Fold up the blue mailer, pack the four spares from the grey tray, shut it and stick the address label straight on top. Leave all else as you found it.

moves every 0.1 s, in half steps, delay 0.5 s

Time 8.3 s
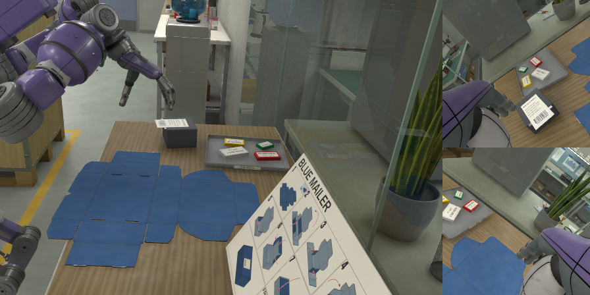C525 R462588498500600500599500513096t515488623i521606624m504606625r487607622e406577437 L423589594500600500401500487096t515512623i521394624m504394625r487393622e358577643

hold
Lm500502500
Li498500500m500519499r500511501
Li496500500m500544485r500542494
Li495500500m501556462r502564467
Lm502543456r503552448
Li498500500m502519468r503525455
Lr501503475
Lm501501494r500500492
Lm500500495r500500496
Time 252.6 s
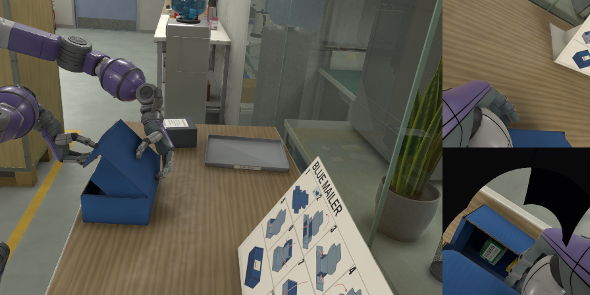C525 R426626496599515501485599500017t516525624i523556625m505557625r488557621e394582428 L464632498468541414422438499063t521493625i521415625m504413625r488408622e394577569

R502516499500500535500 L489508497502502485500
R498526501501500527500t500493500 L487510497502502477500
R498530501501500518500 L484512496501502473500
R498530501499500513500e499506504 L482512497500500471500
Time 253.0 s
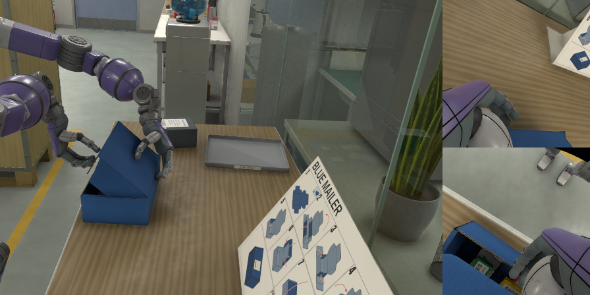C525 R425628496589545501455590499031t515521624i521567625m504567625r488567621e394579427 L464633497470543415419441499065t521492625i521413625m504412625r488408622e394577571

R498532499 L482514497500500471500
R499528498 L482514497500502471500t492505499i500499500m500499500r500501500
R501518498t498495501 L486514496501502481500t490506499
Lt489508499
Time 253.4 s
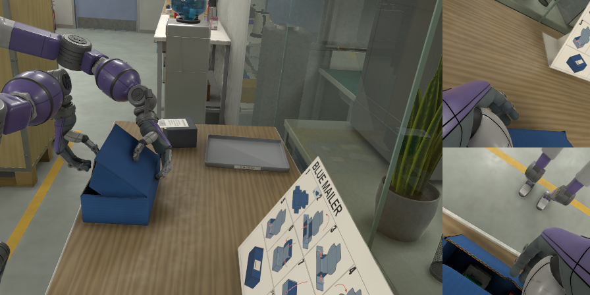C525 R424632496576565501435576499040t515516624i521570625m504570625r488571621e395579428 L463633498475546415414450499066t522492625i521412625m504412625r488409622e392578575

Rt499494501 Lt487509499
Lt486510499
R502498501 Lt484511498
R494494500 Lt483511498
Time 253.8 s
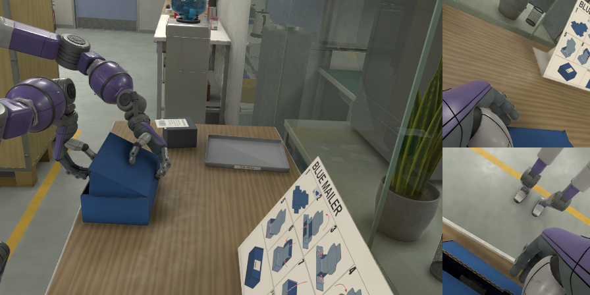C525 R423639496572569501431572499039t515516624i521570625m504571625r488571621e394581428 L461634498484549414406467499064t523491625i521412625m504411625r488409622e389579581

R483488499 L493510498503502497500t482511498
R470480490501494496500 L491510498504500491500t483510498
R467476480504486493500 L489512499501498483500e500488506
R479472456506470484500t500494500 L487514499502500477500t487506497e500486508
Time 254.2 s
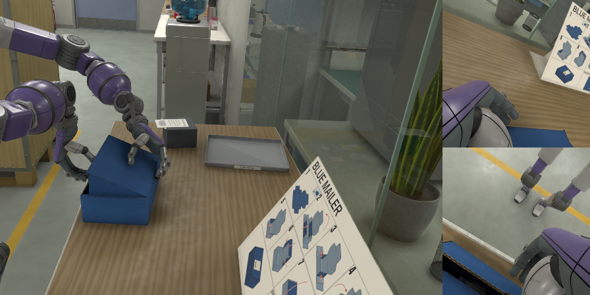C525 R423640496572570501431572499037t515518624i521570625m504571625r488571621e394581428 L461635497486550414405470499065t522491624i521411625m504411625r488410622e388579582

R495472437508456477500t501503500 L487512499501500473500t492503498
R505472424509448473500t501507500 L487514497501502473500t494501499
R508472427509448473500t501509500 L489512497501502473500t498499500
R508476433507452475500t500508500 L489514499501500475500t500498500e513478486
